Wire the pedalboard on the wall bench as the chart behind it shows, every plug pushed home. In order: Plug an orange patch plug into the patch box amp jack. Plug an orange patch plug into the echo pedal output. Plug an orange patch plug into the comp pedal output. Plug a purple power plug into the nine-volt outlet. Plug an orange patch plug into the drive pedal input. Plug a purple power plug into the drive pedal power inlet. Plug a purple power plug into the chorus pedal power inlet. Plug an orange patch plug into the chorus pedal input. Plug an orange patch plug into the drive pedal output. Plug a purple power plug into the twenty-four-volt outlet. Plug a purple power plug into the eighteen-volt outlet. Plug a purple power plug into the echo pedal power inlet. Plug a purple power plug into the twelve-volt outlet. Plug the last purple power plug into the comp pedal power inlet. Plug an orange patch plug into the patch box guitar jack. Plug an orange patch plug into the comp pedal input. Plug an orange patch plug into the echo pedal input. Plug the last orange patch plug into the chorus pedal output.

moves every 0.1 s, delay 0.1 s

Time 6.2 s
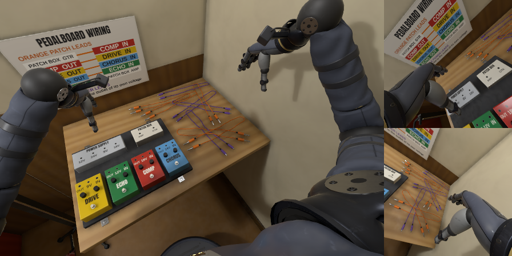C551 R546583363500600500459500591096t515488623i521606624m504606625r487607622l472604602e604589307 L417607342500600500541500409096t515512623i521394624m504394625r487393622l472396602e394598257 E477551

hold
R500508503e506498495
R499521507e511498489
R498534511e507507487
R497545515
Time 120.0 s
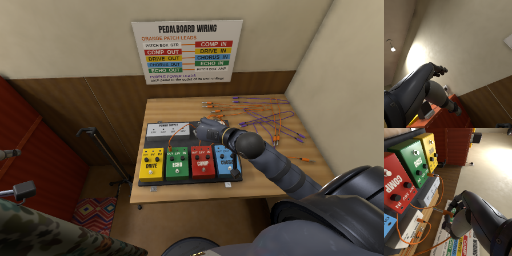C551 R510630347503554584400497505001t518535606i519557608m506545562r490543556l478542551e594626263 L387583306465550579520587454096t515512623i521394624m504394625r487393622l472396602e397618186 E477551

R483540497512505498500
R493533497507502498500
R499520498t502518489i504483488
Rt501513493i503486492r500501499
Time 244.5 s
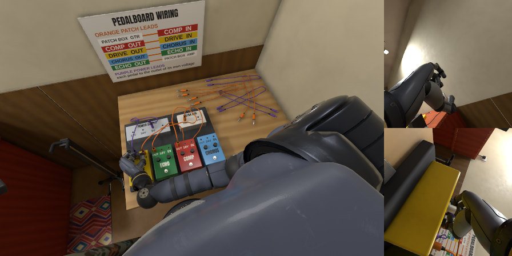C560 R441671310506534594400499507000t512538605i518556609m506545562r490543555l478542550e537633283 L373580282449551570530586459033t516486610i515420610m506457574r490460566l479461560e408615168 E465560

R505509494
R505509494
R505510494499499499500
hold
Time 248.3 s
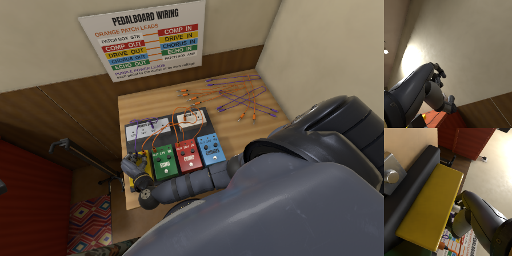C561 R443673309506535593400500506000t515538606i518559610m506545562r490543555l478542550e539633282 L373580282450551570530586459033t516486610i515420610m506457574r490460566l479461560e408615167 E465560

R501498499t500492501i499506498m500499503r500499502l500499502
R500497492t501486500i499515497m500499506r500498506l501497503
R499495484499500500500t500482504i497521500r500498504l501498506e497501495
R498487481495500500500t500484504i498514502m500500506r500498506l501499503
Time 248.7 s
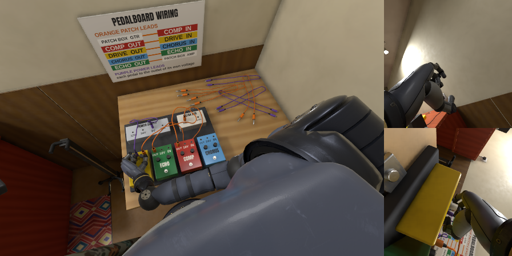C561 R443672307506535593400500506017t515526607i517571608m506544567r490542559l478540553e539634281 L373580282449551570530586459033t516486610i515420610m506457574r490460566l479461560e408615167 E465560

R498480482491500501500t500490502m500500506r500499505l501499505
R499476487487501501500i500500501r500499505l500499504
R499474493484501501500m500500503r500500502
R499474497483500501500i500499500r500500502
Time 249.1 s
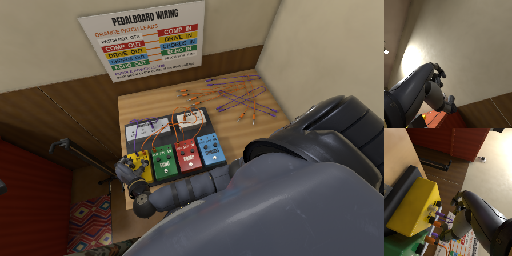C560 R442665300506546588400500506034t515513610i515581610m506544573r490540564l479539558e540634280 L373580282449551570530586459033t516486610i515420610m506457574r490460566l479461560e408615168 E465560

R500476498484500501500r500500501
R500477499484500501500
R500477499483500501500
R500476500483500502500e493499505
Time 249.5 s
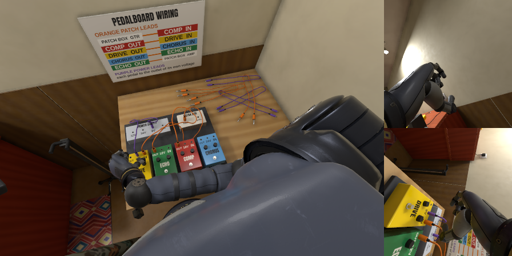C561 R442655299505567574400501506034t515513609i515580610m506544574r490540566l478539559e540634280 L373580282449551570530586459033t516486610i515420610m506457574r490460566l479461560e408615167 E465560

R499477500484501502500e491499505
R500478500484501501500
R500478500484500501500
R500482500487500501500e489498506
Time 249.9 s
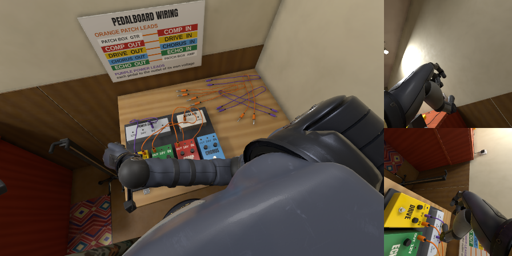C561 R442644298504585552400500507034t515513609i515580610m506544574r490540566l478539559e535634281 L373580282449551570530586459033t516486610i515420610m506457574r490460566l479461560e408615167 E465560

R500487500490500500500e491497509
R500493500e495498507
hold
hold
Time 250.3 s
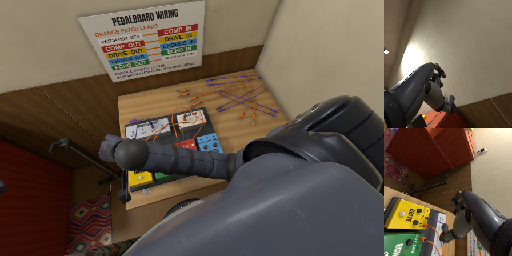C561 R442640297504591542400501506034t515513609i515580610m506544574r490540566l478539559e533633284 L373580282449551570530586459033t516486610i515420610m506457574r490460566l479461560e408615167 E465560

hold
R509501511498503501500t500496508i500508512e509497516
R518501523497507501500t501489514i500514515e518493532
R526502534495509501500t497480513i500521511e525491533
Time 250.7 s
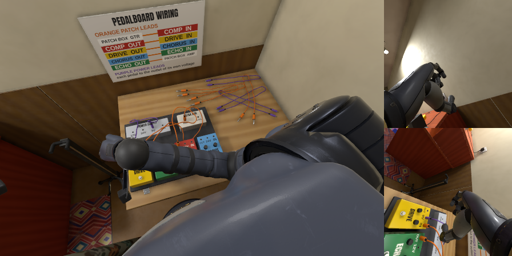C560 R443640299504591541400501508036t515512611i515582613m506544574r490540566l478539559e534632287 L373580283449551570530586459033t516486610i515420610m506457574r490460566l479461560e408615168 E465560

R531502540494511501500t500481506e529493522
R533502541494512501500t502487501i500509499e529494513
R533502540494512501500t502493499
R533502540494512501500
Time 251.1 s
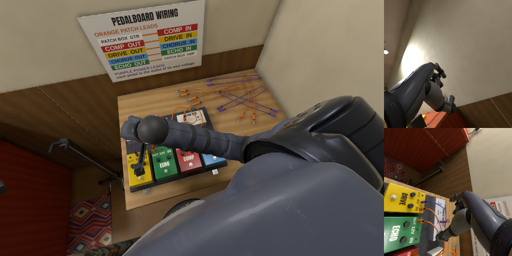C561 R457641317509595531403500526070t516490624i515604624m506544574r490540566l478539559e549628298 L373580282449551570530586459033t516486610i515420610m506457574r490460566l479461560e407614167 E465560

R534502542494512501500
R534502542494512501500
R533502542495513501500
R533503542495513502500
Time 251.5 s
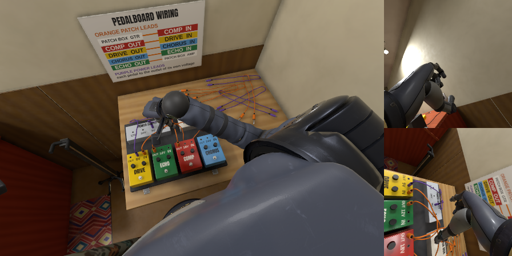C561 R472641335512597520410502543072t515488623i515605624m506544574r490540566l478539559e561625301 L373580282449551570530586459033t516486610i515420610m506457574r490460566l479461560e408614167 E465560

R533502541495512503500
R534502541495512503500
R534502541495512503500
R534502542495512503500
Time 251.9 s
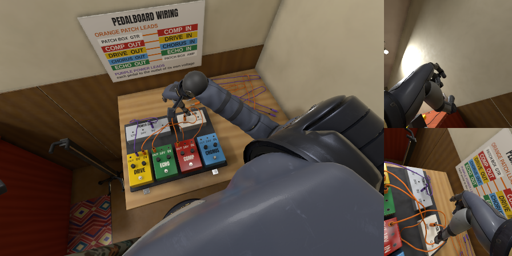C561 R486643353510599510419503559072t515488623i515605624m506544574r490540566l478539559e570621304 L373580282449551570530586459033t516486610i515420610m506457574r490460566l479461560e408615167 E465560

R534502542495512503500
R533502541496512503500
R533502541496512503500
R533502542496512504500
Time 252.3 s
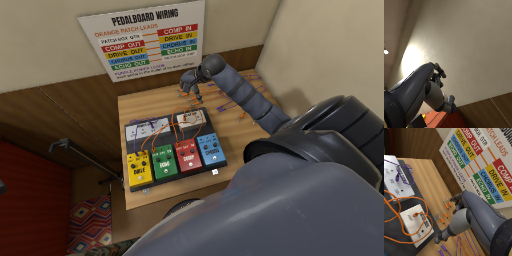C561 R501644371507600500431504573072t515488623i515605624m506544574r490540566l478539559e574617307 L373580282449551570530586459033t516486610i515420610m506457574r490460566l479461560e408615167 E465560

R534502542496513504500
R534502541497513505500
R534503541497512505500
R533504541497512504500
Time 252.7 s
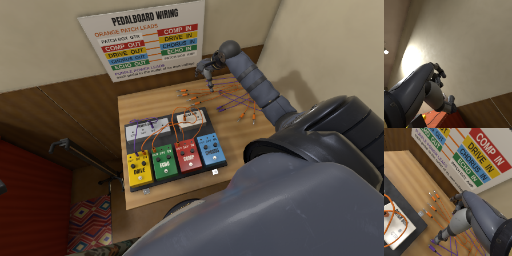C561 R515645389499600494446505584072t515488623i515605624m506544574r490540566l478539559e575614311 L373580282449551570530586459033t516486610i515420610m506457574r490460566l479461560e408615167 E465560

R532508540497512504500
R529520535497512505500
R524532529498512505500
R515542519499510504500
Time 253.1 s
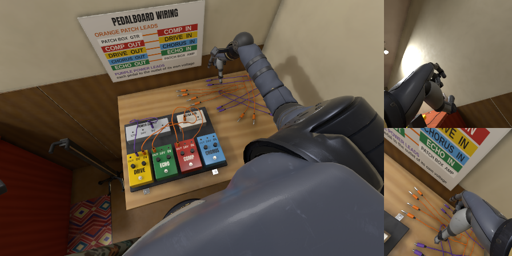C561 R527649404491599489460506591072t515488623i515605624m506544574r490540566l478539559e573611316 L373580282449551570530586459033t516486610i515420610m506457574r490460566l479461560e408615167 E465560

R507547509499507502500
R502541502500504501500
R499530499500503501500
R499516499
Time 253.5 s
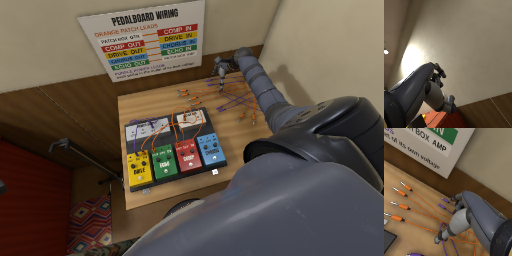C561 R531667410485598488470507595072t515488623i515605624m506544574r490540566l478539559e567613316 L373580282449551570530586459033t516486610i515420610m506457574r490460566l479461560e408615167 E465560

hold
hold
hold
R499506502
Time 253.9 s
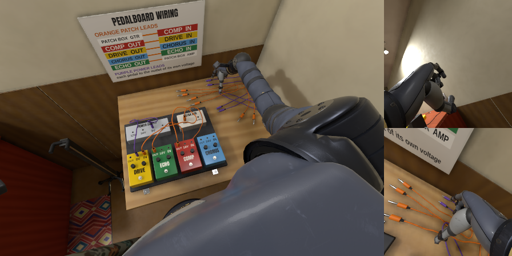C561 R531671410484598488471507596072t515488623i515605624m506544574r490540566l478539559e566614316 L373580282449551570530586459033t516486610i515420610m506457574r490460566l479461560e408615167 E465560

R498512505
R497517507501499499500
R497520508
R498523506
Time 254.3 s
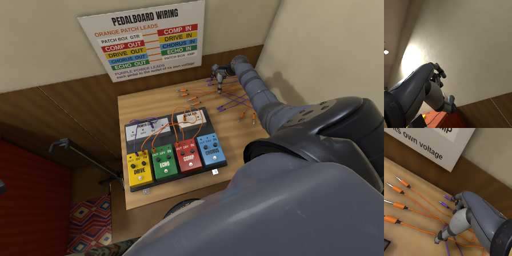C561 R530677412485598489470507595072t515488623i515605624m506544574r490540566l478539559e563614318 L373580282449551570530586459033t516486610i515420610m506457574r490460566l479461560e408615167 E465560

R499522503
R502515493
R504506485
R505498484
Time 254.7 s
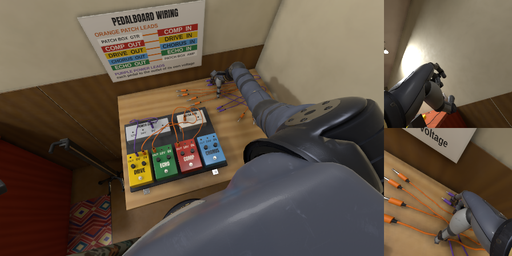C561 R531685411486598489470507595072t515488623i515605624m506544574r490540566l478539559e558613320 L373580282449551570530586459033t516486610i515420610m506457574r490460566l479461560e408614167 E465560

R504491490
R500489502500502500500
R497490513500503500500
R495493520499504500500
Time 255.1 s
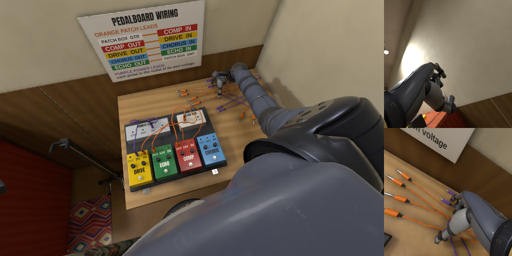C560 R531681410485598490472506596072t515488623i515605624m506544574r490540566l478539559e563616316 L373580282449551570530586459033t516486610i515420610m506457574r490460566l479461560e407615168 E465560

R495498523499505499500
R495500523500506500500
R495502521501505500500
R497509512501503499500
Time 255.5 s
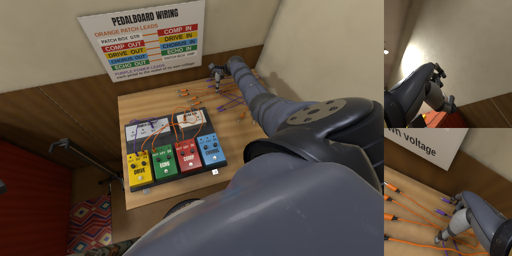C561 R529681420484598490480507598072t515488623i515605624m506544574r490540566l478539559e553608327 L373580282449551570530586459033t516486610i515420610m506457574r490460566l479461560e408615167 E465560

R499515501
R502512489500501500500
R504505481
R504501481
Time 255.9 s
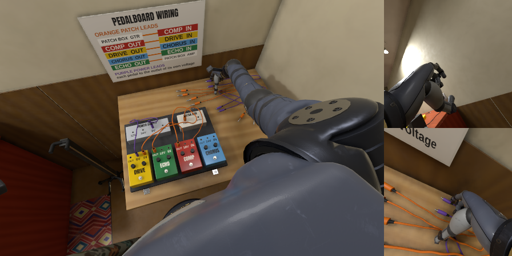C561 R529685418485598490482507598072t515488623i515606624m506544574r490540566l478539559e551608326 L373580282449551570530586459033t516486610i515420610m506457574r490460566l479461560e408615167 E465560

R503500485
R501500492i501500500
hold
hold
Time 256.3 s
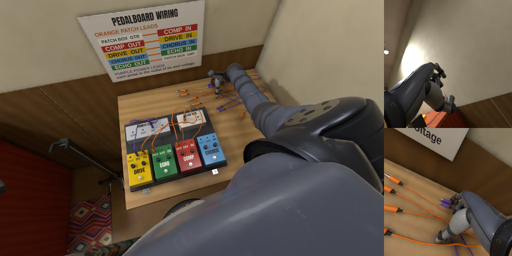C561 R530685413485598491482506598073t515488623i515606624m506544574r490540566l478539559e557614319 L373580282449551570530586459033t516486610i515420610m506457574r490460566l479461560e408615167 E465560

hold
hold
hold
hold
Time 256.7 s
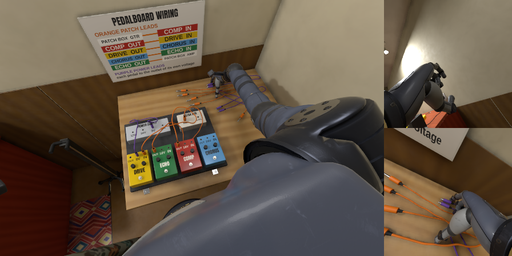C561 R530685413485598491482506598073t515488623i516606623m506544574r490540566l478539559e557614319 L373580282449551570530586459033t516486610i515420610m506457574r490460566l479461560e407615167 E465560

R500487502t499504501i499490502
R500476505500501501500t499512501i499482499
R503480509501507505500t500511501i500483497
R505490512502512509500t500512499i500487489
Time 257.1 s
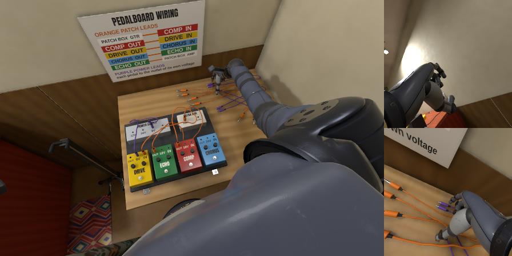C561 R530679415483598491484506599058t515495624i515592624m506544574r490540566l478539559e559614319 L373580282449551570530586459033t516486610i515420610m506457574r490460566l479461560e408615167 E465560

R505496514503513510500t500510494i501488484
R504498514503514510500t500512488i501489487
R505499514502514511500t501512484i502490493
R505499513502513510500t501511488i501491499
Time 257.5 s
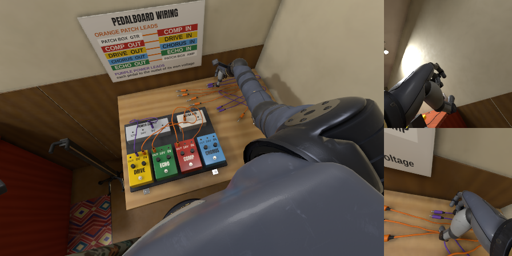C561 R532677422465594501506501600032t516512613i516575608m506544574r490540566l478539559e557614320 L373580282449551570530586459033t516486610i515420610m506457574r490460566l479461560e408615167 E465560

R504499510502511508500t501512493i500495500
R503500507502508506500t501510497i500495500
R502500504501504503500t501510499i500496500
Rt500501499i501495498m500500499r500500499
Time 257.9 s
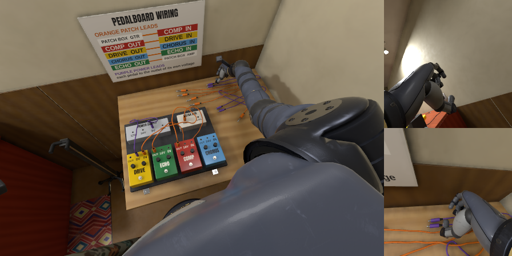C561 R533677425457590508518500598016t517525606i517567608m506544574r490540566l478539559e556613321 L373580282449551570530586459033t516486610i515420610m506457574r490460566l479461560e408615167 E465560

Rt500497500i501498500m500500501r501500500
Rt501500500i500499500m500500501r500500501
Rt501503500r500500501
Rt500504500
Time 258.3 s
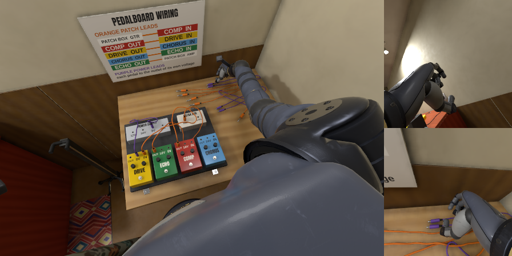C561 R533676425457590508518500598014t518526606i518565608m506544574r490540566l478539559e556613321 L373580282449551570530586459033t516486610i515420610m506457574r490460566l479461560e408615167 E465560

R500498500t500503499i501496499m500500499r500500499l501500500
R500488500502500499500t500502500i500499500m500499500
R500475500504498498500t500504498i501496498m500500499
R500463499505497497500t500500501i499502501m500500501
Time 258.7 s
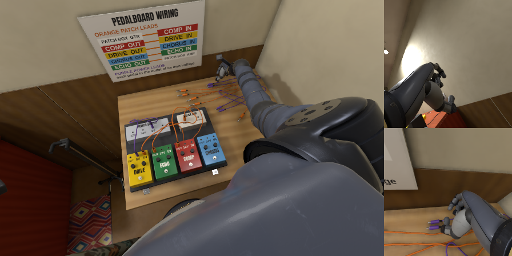C561 R533671425458590510517497598009t518529606i518563607m506543574r490540566l479539559e558615318 L373580282449551570530586459033t516486610i515420610m506457574r490460566l479461560e408615167 E465560

R499455498506496497500
R497452496507496496500t500499501
R495453493508495496500
R491455487509494496500
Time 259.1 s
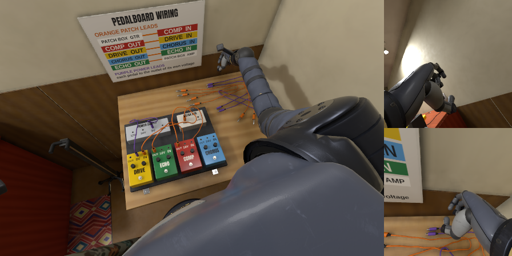C561 R532653425462591517512487598010t518529606i517565608m506543575r490540566l479539559e563616315 L373580282449551570530586459033t516486610i515420610m506457574r490460566l479461560e407615167 E465560

R487457482510494496500
R483461477511494496500
R480465473512493496500
R479467471512493496500
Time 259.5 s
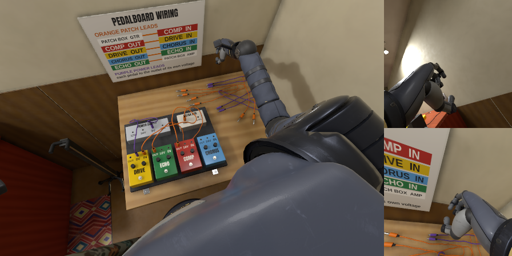C561 R526635416466590528502471596010t518529606i517565608m506543575r490540566l479539559e568619308 L373580282449551570530586459033t516486610i515420610m506457574r490460566l479461560e408615167 E465560

R478468471513493496500
R478469471513493497500e502509480
R478470470512493498500e501508482
R478469471513493498500e502506484
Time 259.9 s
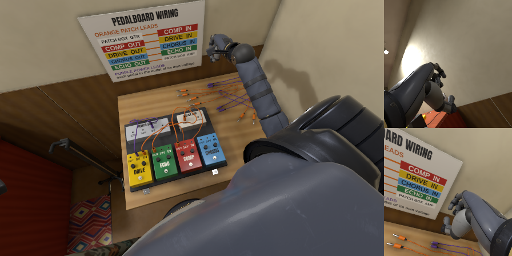C561 R517621404467585542490453588010t518529606i517565608m506543575r490540566l479539559e571623299 L373580282449551570530586459033t516486610i515420610m506457574r490460566l479461560e408615167 E465560

R478469471513492498500e502505485
R479470470513493499500e501504486
R479470471513493499500e501504487
R478470471513493500500e500504489
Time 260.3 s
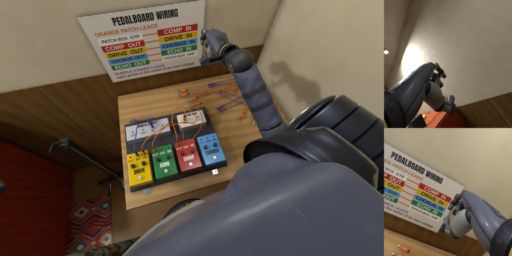C561 R507607391464576554480437575010t518529606i517565608m506543575r490540566l479539559e571626292 L373580282449551570530586459033t516486610i515420610m506457574r490460566l479461560e408615167 E465560

R478469471512493500500e499503491
R479469471512493501500e498503492
R479470471513493501500e497503493
R478470471513493501500
